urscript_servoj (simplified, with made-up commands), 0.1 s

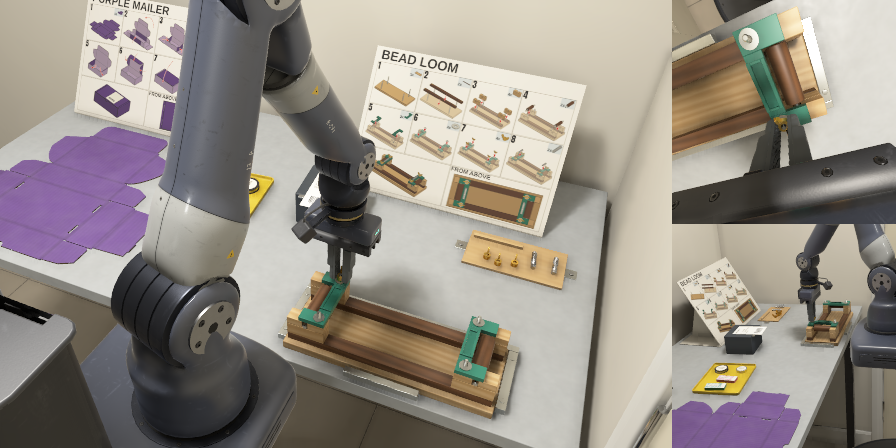R joints 16 28 118 0 35 168, 356 -86 93, -1 0 -100, 7 100 0, 11. Torso joints 539. Base. Camera -317 -341 789, 72 28 -64, 38 -92 2
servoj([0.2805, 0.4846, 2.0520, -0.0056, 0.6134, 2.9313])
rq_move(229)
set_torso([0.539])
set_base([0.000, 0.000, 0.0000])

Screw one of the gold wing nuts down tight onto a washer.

servoj([0.2770, 0.4824, 2.0522, -0.0121, 0.6135, 2.5040])
rq_move(164)
